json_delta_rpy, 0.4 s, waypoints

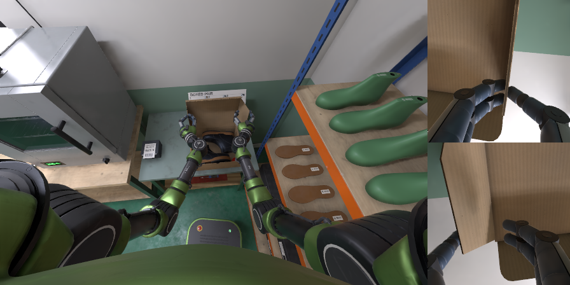R 737 -106 1122, 97 24 -9, -25 97 0, 58, tips 0 -61 145, 12 14 147, -12 14 147. L 688 188 1123, 99 7 -9, -7 100 0, 0, tips 0 19 143, 12 4 143, -12 5 143. Base. Camera 102 6 1816, 52 4 -85, 7 -100 0

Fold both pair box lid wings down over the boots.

{"right": {"position": {"x": -0.2, "y": -0.2, "z": -0.1}, "rotation": {"roll": 0.0, "pitch": 0.0, "yaw": -0.1}, "grip": 0.39, "thumb": {"thumb_x": 0.0, "thumb_y": 0.7, "thumb_z": 0.2}, "index": {"index_x": 0.0, "index_y": -7.8, "index_z": 0.1}, "middle": {"middle_x": 0.0, "middle_y": -7.8, "middle_z": 0.1}}, "left": {"position": {"x": 0.4, "y": -0.6, "z": 0.3}, "rotation": {"roll": 0.1, "pitch": 0.0, "yaw": -0.1}, "thumb": {"thumb_x": 0.0, "thumb_y": -20.3, "thumb_z": -8.5}, "index": {"index_x": 0.0, "index_y": 13.4, "index_z": -7.7}, "middle": {"middle_x": 0.0, "middle_y": 12.7, "middle_z": -7.4}}, "base": {"forward": 0.1, "left": 0.0, "turn_left": 0.0}}
